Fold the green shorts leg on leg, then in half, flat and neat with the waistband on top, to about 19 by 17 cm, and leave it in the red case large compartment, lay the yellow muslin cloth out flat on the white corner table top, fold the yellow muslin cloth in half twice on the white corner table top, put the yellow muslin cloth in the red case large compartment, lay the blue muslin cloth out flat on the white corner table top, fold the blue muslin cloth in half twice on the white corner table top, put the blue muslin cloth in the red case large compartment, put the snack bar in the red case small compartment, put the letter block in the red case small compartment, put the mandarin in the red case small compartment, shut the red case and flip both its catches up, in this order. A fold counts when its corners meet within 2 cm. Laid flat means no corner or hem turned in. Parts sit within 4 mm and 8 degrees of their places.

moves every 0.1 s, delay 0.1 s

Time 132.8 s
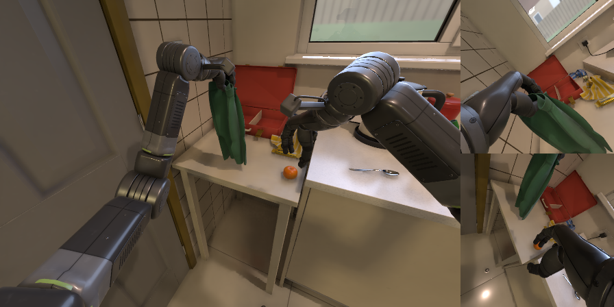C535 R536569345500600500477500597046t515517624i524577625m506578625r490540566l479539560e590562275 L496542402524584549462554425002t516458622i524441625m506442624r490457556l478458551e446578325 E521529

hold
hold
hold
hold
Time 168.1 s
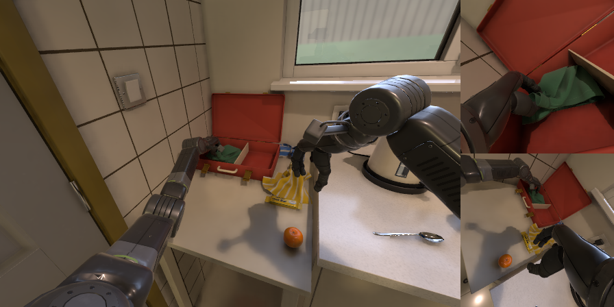C530 R541567335500600500468500595046t515517624i524577625m506578625r490540566l479539560e584557254 L475611450513590542474544414001t516459623i523442625m506443624r490457556l478458551e450589333 E542525

hold
hold
hold
hold
L500499497499500500500
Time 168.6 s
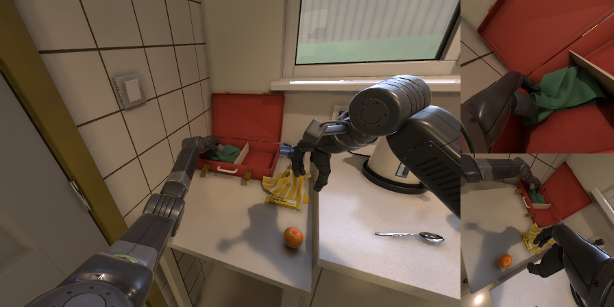C530 R541571337500600500468500595046t515517624i524577625m506578625r490540566l479539560e584561256 L475614452513590542474544414001t516459623i523442625m506443624r490457556l478458551e450593336 E542525

L500500496497501501500
L499500495496501502500
L499500494495501502500
L499500493495501502500
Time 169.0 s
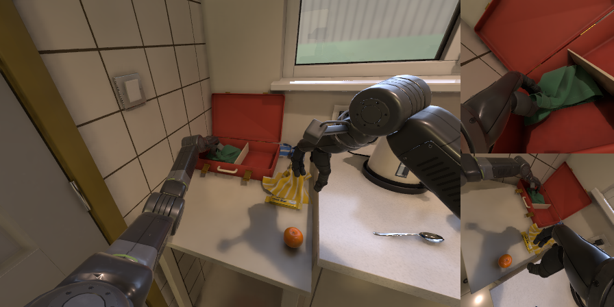C530 R541571338500600500468500595046t515517624i524577625m506578625r490540566l479539560e584561256 L475615451511592537472539412001t516459623i523442625m506443624r490457556l478458551e449592336 E542525

L499500493495501501500
L499501493495501501500
L499501493495501502500
L499500493495501502500
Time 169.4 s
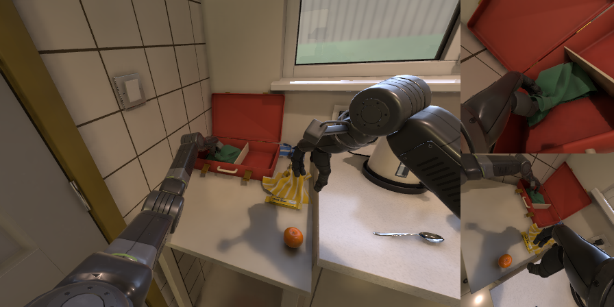C530 R541571338500600500468500595046t515517624i524577625m506578625r490540566l479539560e584561256 L474615449510595531470532410001t516459623i523442625m506443624r490457556l478458551e449591337 E542525

L498499494495501502500
L498500494495501502500
L498501493495501502500
L499500493495501502500
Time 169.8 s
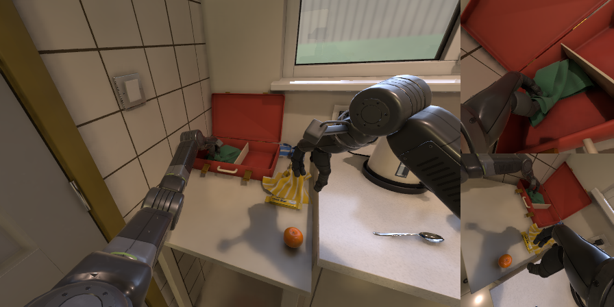C530 R541571337500600500468500595046t515517624i524577625m506578625r490540566l479539560e584561256 L473616447508597524468526409001t516460623i523443625m506443624r490457556l478458551e449589337 E542525

L498500493495501502500
L498500493495501502500
L498500493495501502500
L499500493495501502500
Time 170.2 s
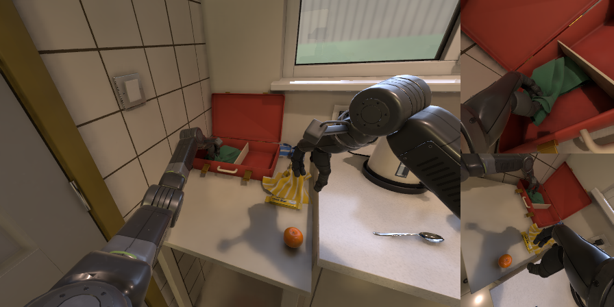C530 R541571337500600500468500595046t515517624i524577625m506578625r490540566l479539560e584561256 L473616444506598518467519408001t516460623i523443625m506444624r490457556l478458551e450587338 E542525

L498500493495501502500
L498500493495501502500
L498500493496501502500
L498500493496501502500i499509497
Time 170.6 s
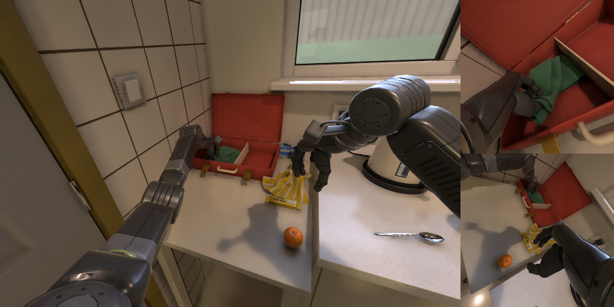C530 R541571338500600500468500595046t515517624i524577625m506578625r490540566l479539560e584561256 L472616442504599512465512407001t516460623i523443625m506444624r490457556l478458551e450585339 E542525

L498501493495501502500
L498500493495501501500
L499500495497500501500
hold
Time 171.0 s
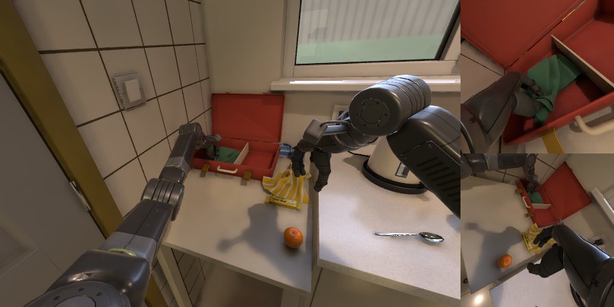C530 R541571338500600500468500595046t515517624i524577625m506578625r490540566l479539560e584561256 L471616440503600506464507407001t516460623i524443625m506444624r490457556l478458551e450583340 E542525

hold
L500497498501500500500
L500495498502500499500
L500492498504500499500
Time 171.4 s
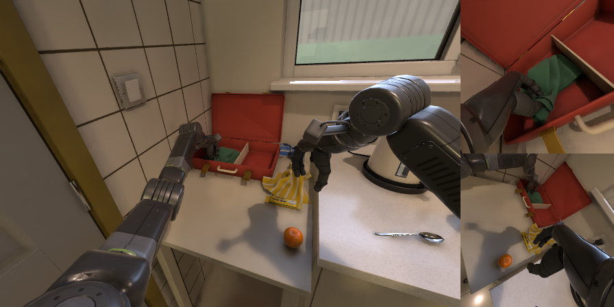C530 R541571338500600500468500595046t515517624i524577625m506578625r490540566l479539560e584561256 L471615440503600507464508407001t516460623i524443625m506444624r490457556l478458551e450584339 E542525

L501488499506500498500
L502485500507500498500
L502484500507500497500
L502484500506500497500
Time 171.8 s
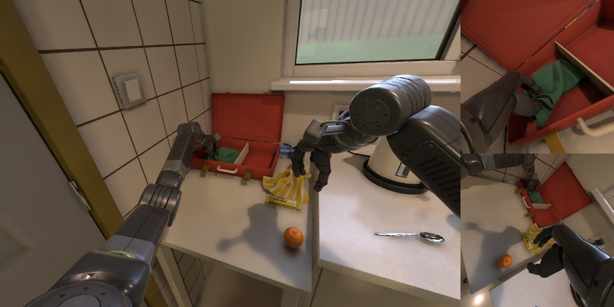C530 R541571337500600500468500595046t515517624i524577625m506578625r490540566l479539560e584561256 L472610441506598517465518408001t516460623i524443625m506444624r490457556l478458551e447587338 E542525

L501484501506500497500
L501484502507500498500
L502485503507500498500
L503486503506500498500m499508497
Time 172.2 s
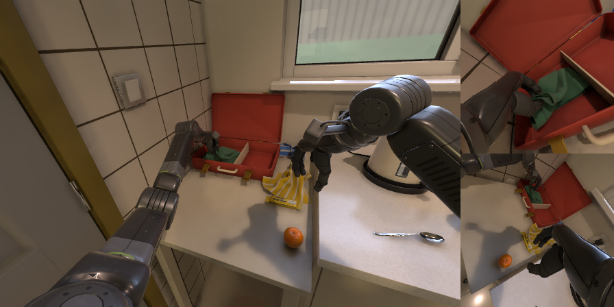C530 R541571337500600500468500595046t515517624i524577625m506578625r490540566l479539560e584561256 L473605443509597524465526410001t516459623i524443625m506444624r490457556l478458551e446589337 E542525

L504485504506500497500
L504485505506500497500
L503486505507500498500
L503487505507500498500
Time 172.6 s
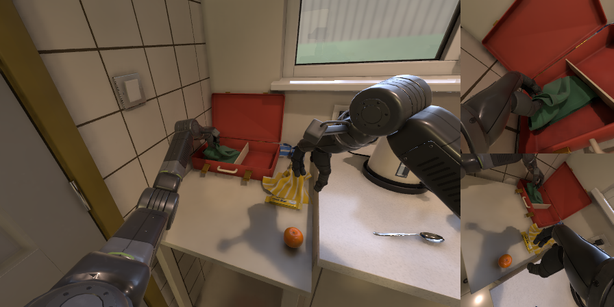C530 R541571337500600500468500595046t515517624i524577625m506578625r490540566l479539560e584561256 L474600446512594532467535412001t516459623i524443625m505444625r490457556l478458551e446589337 E542525

L504487505507500498500
L504487506506500497500
L504487506506500497500
L504487506506500497500
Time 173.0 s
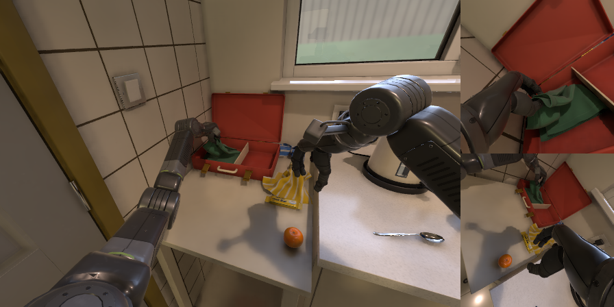C530 R541571337500600500468500595046t515517624i524577625m506578625r490540566l479539560e584561256 L476595449515590540468543416001t516459623i524443625m505444625r490457556l478458551e447588337 E542525

L505487506507500498500
L505488506508500498500
L504489506508500497500
L504489506508500497500
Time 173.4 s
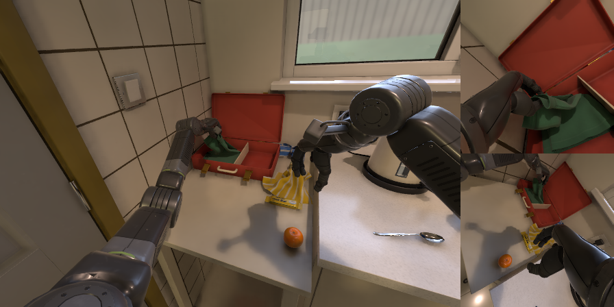C530 R541571337500600500468500595046t515517624i524577625m506578625r490540566l479539560e584561256 L478591452518585549469552421001t516459623i524443625m505444625r490457556l478458551e449588337 E542525

L504489507507500497500
L505490507507500497500
L504490506507500497500
L504492505506500498500
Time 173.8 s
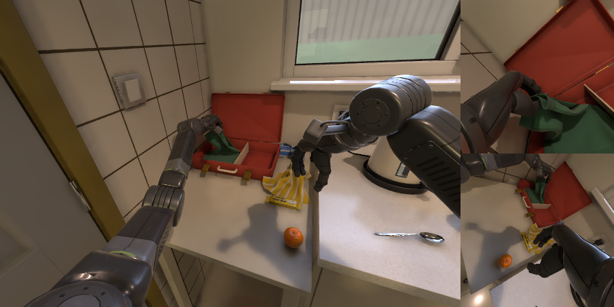C530 R541571337500600500468500595046t515517624i524577625m506578625r490540566l479539560e584561256 L480587456522579557472561426001t516459623i524443625m505444625r490457556l478458551e451587338 E542525

L503493503504500499500
hold
L501497499501500500500
hold
hold
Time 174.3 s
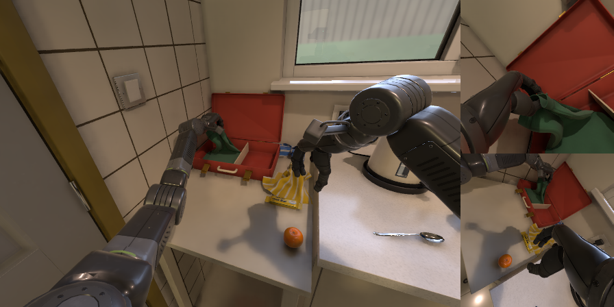C530 R541571337500600500468500595046t515517624i524577625m506578625r490540566l479539560e584561256 L480586458523577560472564428001t516459623i524443625m505444625r490457556l478458551e452587338 E542525

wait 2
L499496498501499499500
L498494500
L498492502501498500500
L497491503501496500500
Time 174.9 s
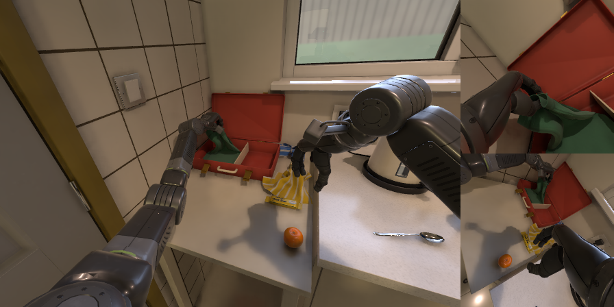C530 R541571337500600500468500595046t515517624i524577625m506578625r490540566l479539560e584561256 L480585459522576561474565428001t516459623i524443625m505444625r490457556l478458551e452586339 E542525

L496491503502495499500
L495492503502496499500
L494493503502496500500
L494493503502496500500
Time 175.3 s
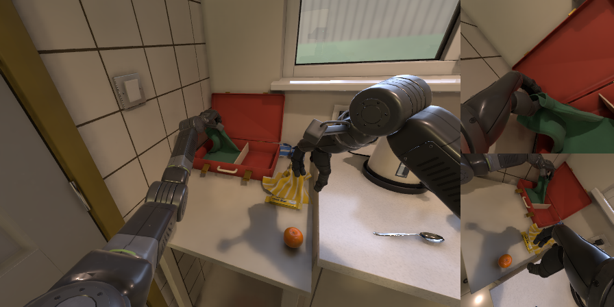C530 R541571337500600500468500595046t515517624i524577625m506578625r490540566l479539560e584561256 L478582461519575564479566428001t516459623i524443625m505444625r490457556l478458551e453584339 E542525

L494495502501495500500
L493496501501494500500
L492496501500493500500
L492497501500494500500
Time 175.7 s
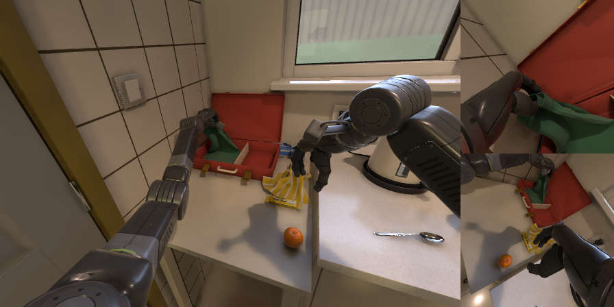C530 R541571337500600500468500595046t515517624i524577625m506578625r490540566l479539560e584561256 L475581463514574566484567428001t515459623i524443625m505444625r490457556l478458551e454584339 E542525

L493497501500495500500
L495498500501496500500
hold
hold
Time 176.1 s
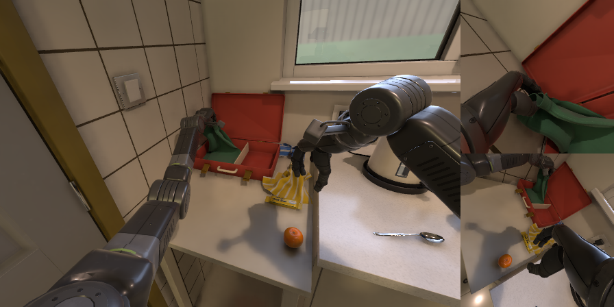C530 R541571337500600500468500595046t515517624i524577625m506578625r490540566l479539560e584561256 L472581464511574567489567427001t515459623i524443625m505444625r490457556l478458551e455584339 E542525

L500498498500500500500
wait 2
L500497497
hold
L499498497
L498498497 B499502498
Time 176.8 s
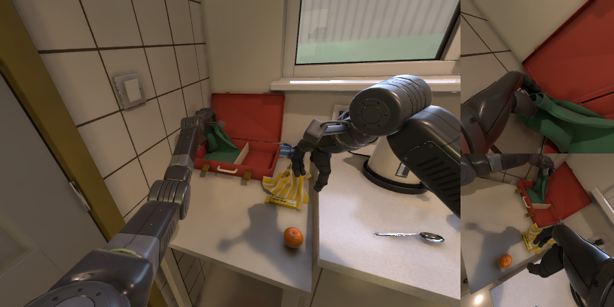C530 R541571337500600500468500595046t515517624i524577625m506578625r490540566l479539560e584561256 L472581463511574566488567427001t515459623i524443625m505444625r490457556l478458551e455584339 E542525

R501499498500499500500 L496498495500499500500 B498505495
R500499498500498500500 L494498494500498500500 B498507492
R500499498500498500500 L491499493500498500500 B497509491
R501499498500498500500 L491498492500498500500 B497511489
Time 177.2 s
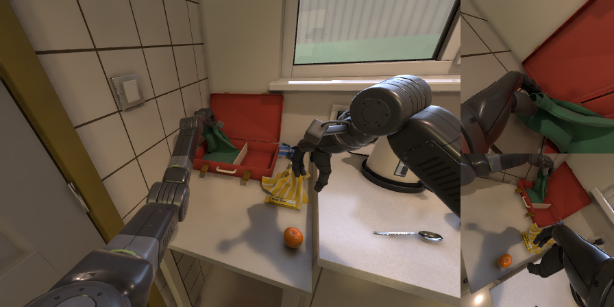C530 R541571338500600500467500594046t515517624i524577625m506578625r490540566l479539560e583562256 L471581463510574566489567427001t515459623i524443625m505444625r490457556l478458551e453586340 E542525

R501499497500497500500 L490498490500497500500 B496512487
R501498497500497500500 L489498489500497500500 B496513486
R502499497500497500500 L489498488500497500500 B495514486
R502499497501497500500 L488497488500496500500 B495515485
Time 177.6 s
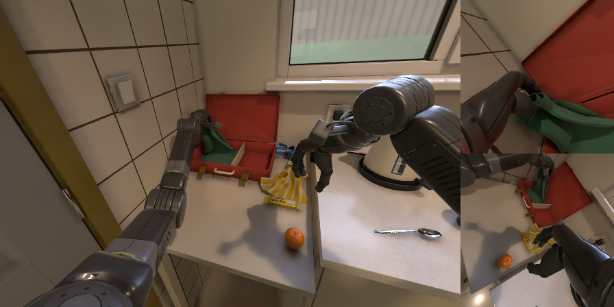C530 R540573339500600499465500594046t515517624i524577625m506578625r490540566l479539560e580564257 L467583462508574567491567426001t515459623i524443625m505444625r490457556l478458551e448593341 E542525

R501499497500496500500 L488498489500496500500 B495515484
R502498497500496500500 L488498489500497500500 B496515485
R502499498500497500500 L490498489500497500500 B496514486
R502499498500498500500 L490498490 B496512487
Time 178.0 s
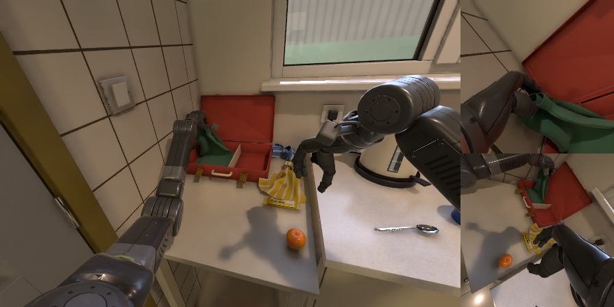C530 R544570339500600499459500591046t515517624i524577625m506578625r490540566l479539560e586561258 L464580458504574567496567426001t515459623i524443625m505444625r490457556l478458551e450594338 E542525

R502499497500498500500 L493498490500498500500 B496511488
R502498497501498500500 L493497491500498500500 B497509491
L495498493500498500500 B498507493
R501499498500499500500 L497498496 B498504495
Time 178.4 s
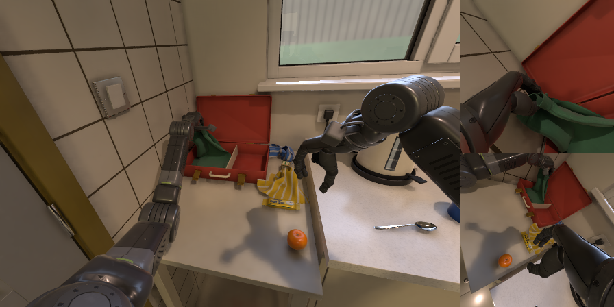C530 R544570339500600500457500590046t515517624i524577625m506578625r490540566l479539560e585561258 L460580455503574567498567426001t515459623i524443625m505444625r490457556l478458551e447597337 E542525

hold
L500498497
hold
hold
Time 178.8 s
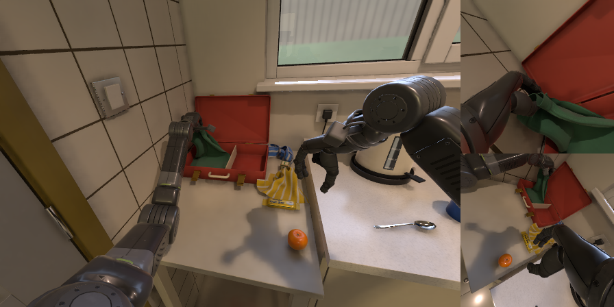C530 R541571336500600500455500589046t515517624i524577625m506578625r490540566l479539560e583562256 L455580451502574567499567426001t515459623i524443625m505444625r490457556l478458551e444598332 E542525

hold
hold
hold
hold
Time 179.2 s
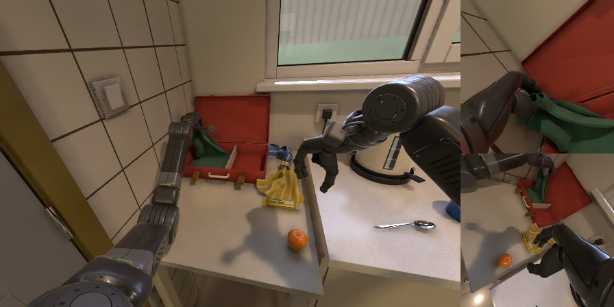C530 R540571336500600500455500589046t515517624i524577625m506578625r490540566l479539560e583562256 L455581451502574567499567426001t515459623i524443625m505444625r490457556l478458551e444598332 E542525

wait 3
L502497499501501500500
L503495500
L505494502502503500500
L507493503503504500500
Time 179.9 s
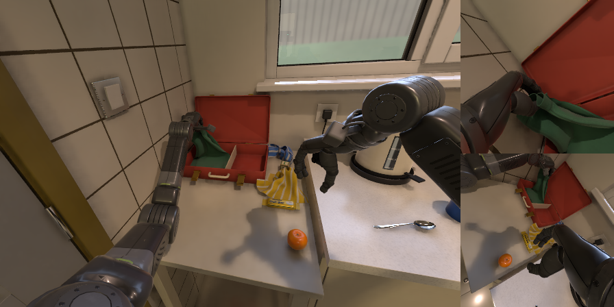C530 R540571336500600500455500589046t515517624i524577625m506578625r490540566l479539560e583562256 L456580452503573568498568427001t515459623i524443625m505444625r490457556l478458551e444597333 E542525

L508493503504504500500
L509493503504504499500
L509495503504505500500
L509496503504505500500
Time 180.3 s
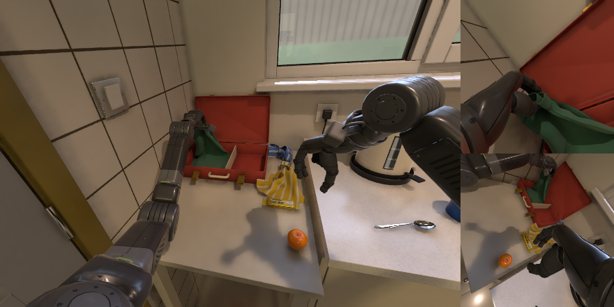C530 R540571336500600500455500589046t515517624i524577625m506578625r490540566l479539560e583562256 L459578454507570571493571430001t515459623i524443625m505444625r490457556l478458551e444596334 E542525

L509497503504505500500
L509497503504504499500
L509498504503504500500
L510500504503504501500
